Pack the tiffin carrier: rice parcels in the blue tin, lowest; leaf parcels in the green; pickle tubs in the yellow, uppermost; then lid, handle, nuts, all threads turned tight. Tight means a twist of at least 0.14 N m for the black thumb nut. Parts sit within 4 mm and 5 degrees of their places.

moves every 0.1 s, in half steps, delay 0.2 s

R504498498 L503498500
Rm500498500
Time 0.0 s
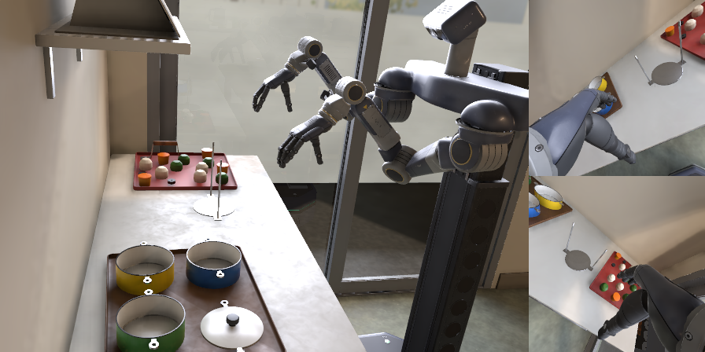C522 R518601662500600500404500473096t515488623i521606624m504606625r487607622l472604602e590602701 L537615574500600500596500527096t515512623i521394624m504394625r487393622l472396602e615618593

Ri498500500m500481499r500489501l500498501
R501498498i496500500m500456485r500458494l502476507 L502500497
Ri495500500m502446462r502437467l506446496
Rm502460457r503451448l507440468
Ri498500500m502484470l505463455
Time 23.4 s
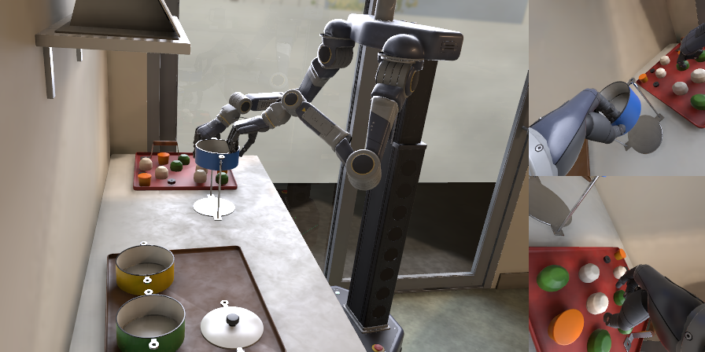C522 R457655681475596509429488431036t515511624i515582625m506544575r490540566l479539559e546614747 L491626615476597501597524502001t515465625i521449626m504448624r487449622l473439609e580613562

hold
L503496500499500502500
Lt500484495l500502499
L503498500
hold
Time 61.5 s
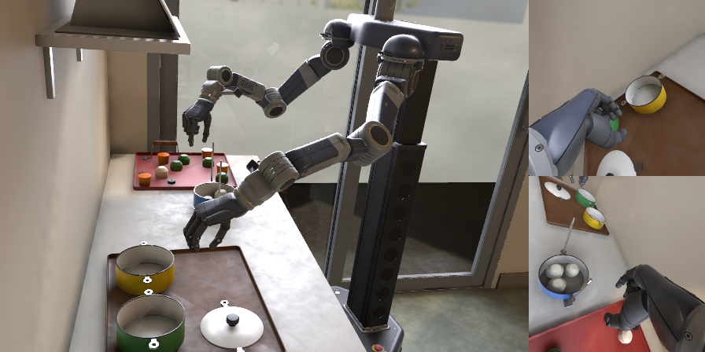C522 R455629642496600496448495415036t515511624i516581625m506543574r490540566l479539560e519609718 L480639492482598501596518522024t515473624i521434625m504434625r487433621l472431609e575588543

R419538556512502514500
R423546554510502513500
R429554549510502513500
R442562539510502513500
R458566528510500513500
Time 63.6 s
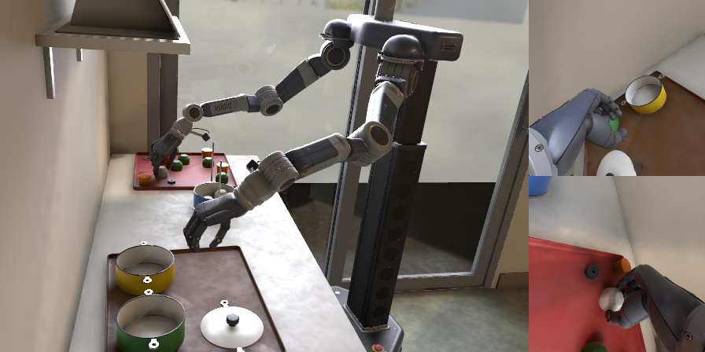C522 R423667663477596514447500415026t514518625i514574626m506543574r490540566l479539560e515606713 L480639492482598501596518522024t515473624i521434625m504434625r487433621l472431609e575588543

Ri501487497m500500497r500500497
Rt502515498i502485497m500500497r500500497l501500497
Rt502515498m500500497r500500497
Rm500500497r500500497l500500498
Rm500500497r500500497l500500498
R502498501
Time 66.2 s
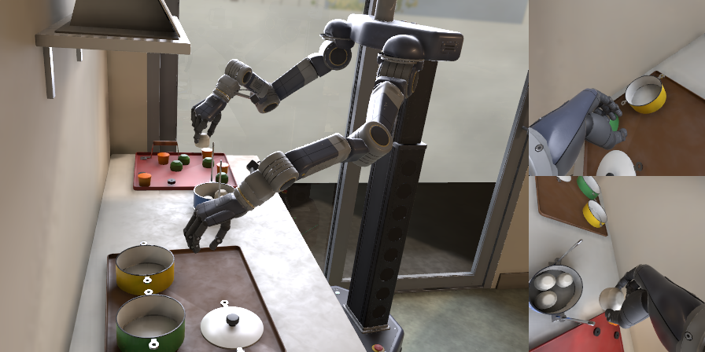C522 R464621620476596514448500415025t515519624i515573625m506545563r490542556l478542551e512603704 L480639492482598501596518522024t515473624i521434625m504434625r487433621l472431609e575588543

R506590499
R502580504
R502562504
R500540503e506506502
R502518501
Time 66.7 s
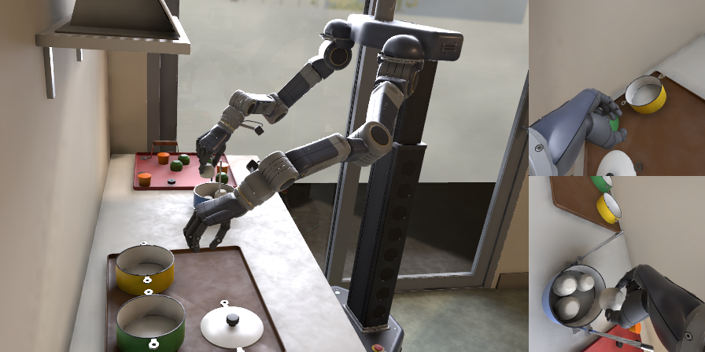C522 R468645616476596514448500415025t515519624i515573625m506545563r490542556l478542551e521612703 L480639492482598501596518522024t515473624i521434625m504434625r487433621l472431609e575588543

hold
hold
hold
hold
R500512503
R500528503
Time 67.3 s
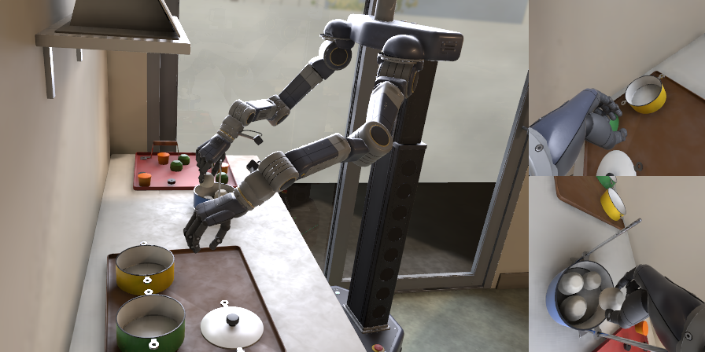C522 R468651616476596514448500415025t515519624i515573625m506545563r490542556l478542551e522613704 L480639492482598501596518522024t515473624i521434625m504434625r487433621l472431609e575588543

R500542503500500497500
R500548503
R502544504
R503536502t500515497r500501500
R502524501
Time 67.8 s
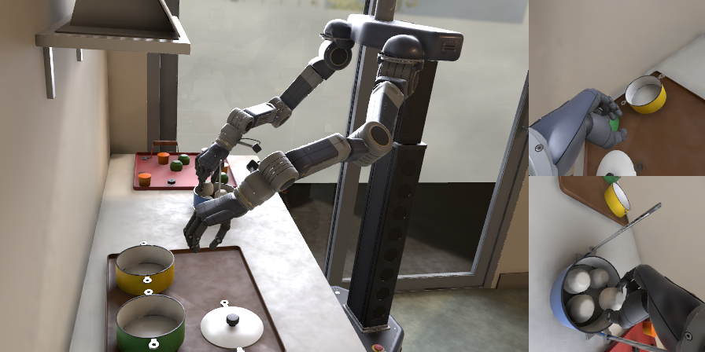C522 R468659616478596514448500415025t515519624i515573625m506545563r490542556l478542551e524615703 L480639492482598501596518522024t515473624i521434625m504434625r487433621l472431609e575588543

R500516503t500511498i502489498
Rt500504500i500496500
R503502502t501499500i500501500r500499500
R503500502t501498500i500502500
Rt500497500i500503500
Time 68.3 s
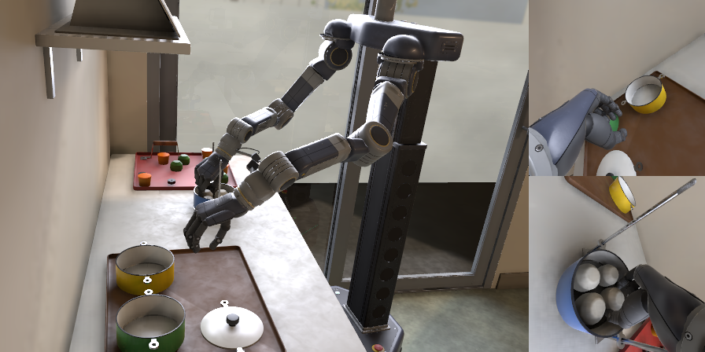C522 R468666617478596514448500415025t515519624i515574625m506545563r490543556l478542551e526616703 L480639492482598501596518522024t515473624i521434625m504434625r487433621l472431609e575588543

Rt500496500i500504500
Rt500495500i500505500m500499505r500499504l500499504
Ri500504500m500500506l500499503
Rm500500506r500499507l501498505
Rm500500506l500500503
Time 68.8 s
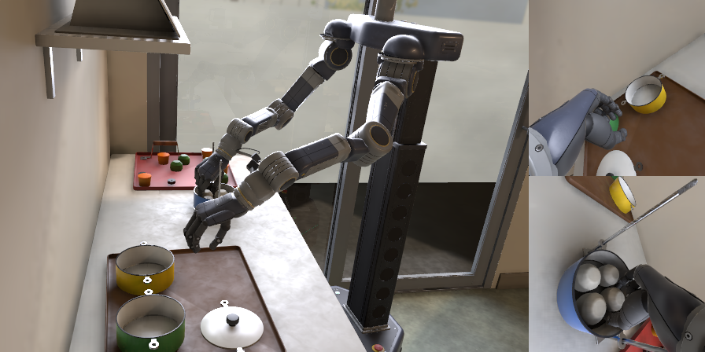C522 R468666616478596514448500415034t515513624i515580625m506544566r490541558l478541553e526616703 L480639492482598501596518522024t515473624i521434625m504434625r487433621l472431609e575588543

Rr500499504l500500503
R500496503m500500503r500500502l500500502
R500486503r500500502
R502472501m500500501l501499502
R503450502
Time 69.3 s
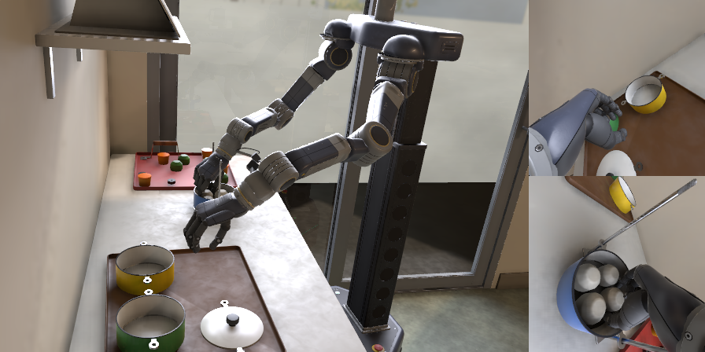C522 R468666617478596514448500415036t515512624i515581625m506544573r490540565l478540558e526616703 L480639492482598501596518522024t515473624i521434625m504434625r487433621l472431609e575588543

R502430504e479482501
R500412503e470474500
R500398503e466470494
R502390501e465466490
R502390501e463460486
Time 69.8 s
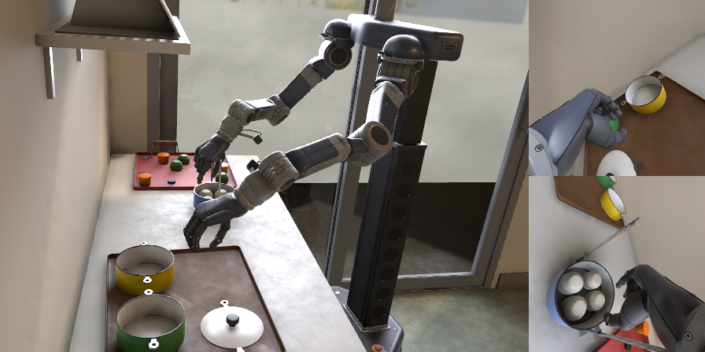C522 R468648617477596514448500415036t515511624i515581625m506544574r490540566l479539559e522613704 L480639492482598501596518522024t515473624i521434625m504434625r487433621l472431609e575588543

R502398501e464458485
R502410501e468460485
R502430504e475468486
R502450504e483476489
R502474501
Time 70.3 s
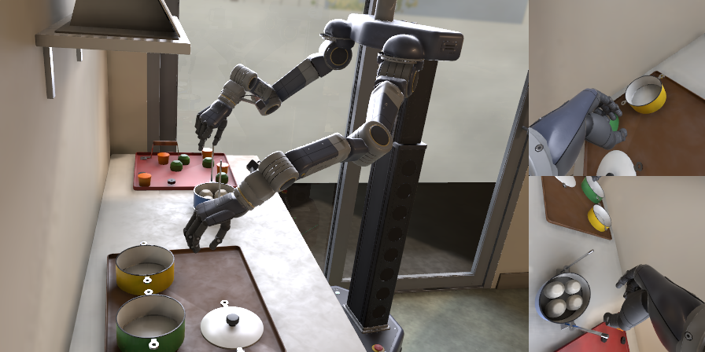C522 R468621616477596514448500415036t515511624i515581625m506544574r490540566l479539559e513603701 L480639492482598501596518522024t515473624i521434625m504434625r487433621l472431609e575588543

hold
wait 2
R502498504
B500501499
B499507491
B498519476
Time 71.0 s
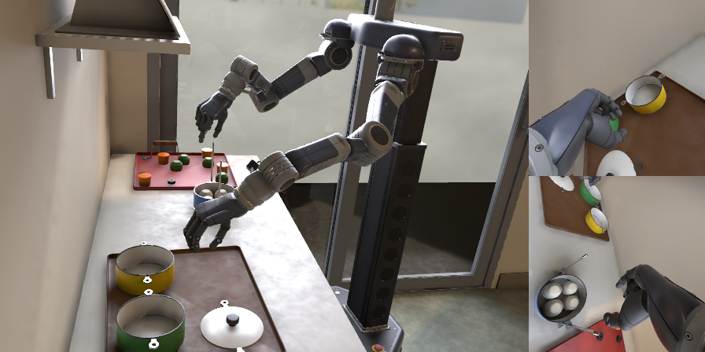C522 R468616616478596514448500415036t515511624i515581625m506544574r490540566l479539559e510600700 L480639492482598501596518522024t515473624i521434625m504434625r487433621l472431609e575588543

B497532459
B496542446
B495549438
B496553435
B496552435
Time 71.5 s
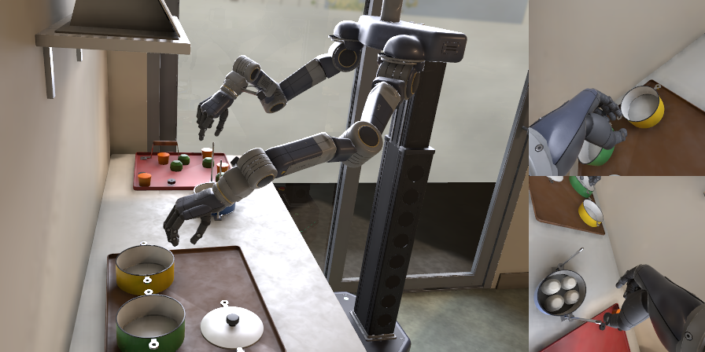C522 R468616622479596516438500421036t515511624i515581625m506544574r490540566l479539559e520600699 L466638496482598503598518511024t515473624i521434625m504434625r487433621l472431609e567588536

B496547441
L499498507498500499500 B497538451
L502494507 B498527465
B499513482
hold
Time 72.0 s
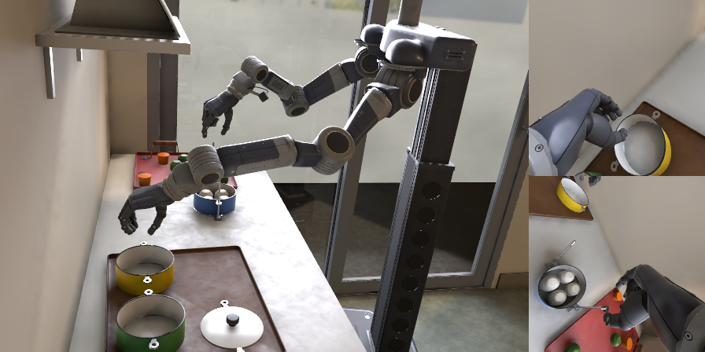C522 R472616627484596521422500438036t515511624i515581625m506544574r490540566l479539559e540600692 L440639506484598507598517488024t515473624i521434625m504434625r487433621l472431609e547588523

hold
hold
hold
R501498496502500501500
hold
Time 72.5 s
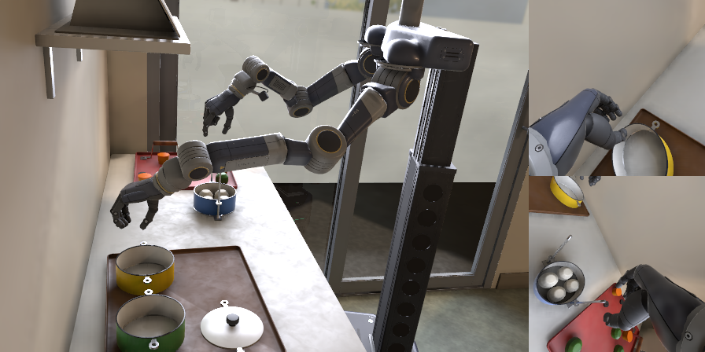C522 R472616630484597521420500440036t515511624i515581625m506544574r490540566l479539559e542600692 L437638510484598507597517485024t515473624i521434625m504434625r487433621l472431609e544588522

hold
hold
hold
R502498504 L504496501
R497494513 L512488491499498502500
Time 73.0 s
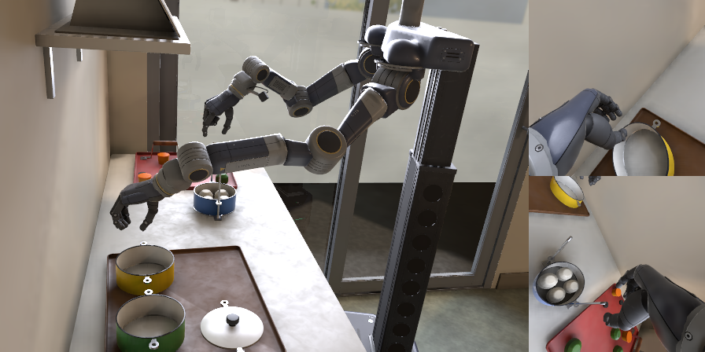C522 R472616629484596522420500440036t515511624i515581625m506544574r490540566l479539559e542600691 L437639509484598507597517485024t515473624i521434625m504434625r487433621l472431609e544588522

R489490527499504502500 L522478479499494504500
R482500547499506502500 L540484458499490507500
R474514563498506503500 L555496439499486507500
R467526578498508503500 L565508426498484509500
R464534586498508503500 L567516420497484510500
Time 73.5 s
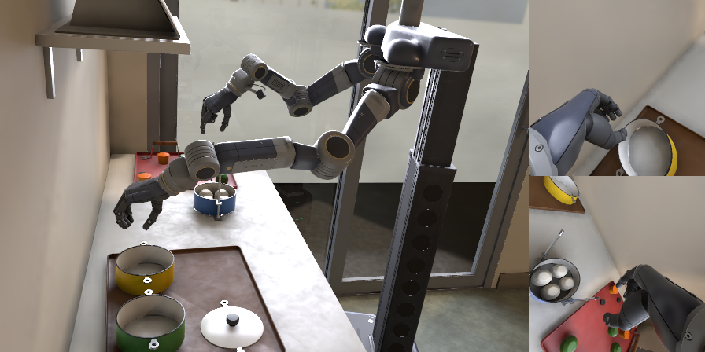C522 R469615635484596522419499442036t515511624i515581625m506544574r490540566l479539559e543600694 L441636503481598506597520489024t515473624i521434625m504434625r487433621l472431609e551591518

R462540585498508503500 L569522417497484510500
R462542585498510503500 L568526419497484510500e552526492
R463544583498510503500 L567530420498484509500e546522496
R463544583496510505500 L567534420498484509500e537520501
R463546583496508505500 L562534427497484510500
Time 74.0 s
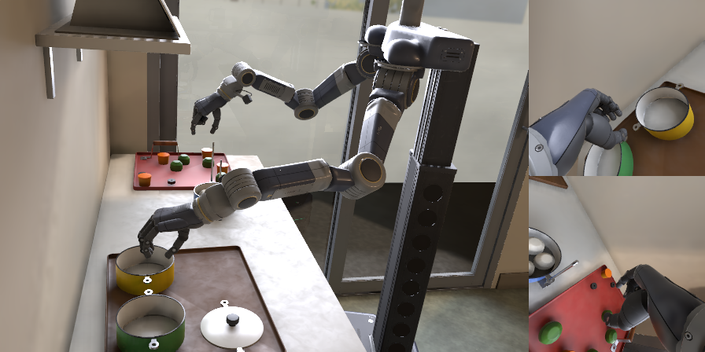C522 R458625657483596521414496449036t515511624i515581625m506544574r490540566l479539559e549604701 L458641481471596500596529504024t515473624i521434625m504434625r487433621l472431609e568600514

R463546583498508503500 L553534438498486509500
R466548583498510503500e502494514 L540534455498488506500
R465548581496510505500 L524528473498492503500
R465550581496508505500 L511516489499496502500
R466550577498508503500 L504502498
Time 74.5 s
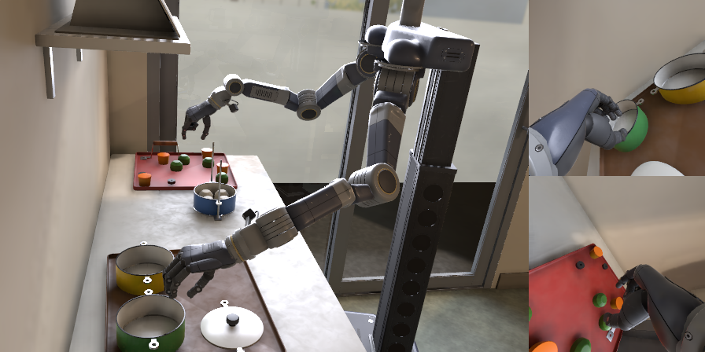C522 R448638680482597519410492457036t515511624i515581625m506544574r490540566l479539559e552605705 L473651462464593494592537516024t515473624i521434625m504434625r487433621l472431609e576605515

R470548568499508504500
R476544557499508504500
R483536542498506503500
R490526525498504503500
R497516513
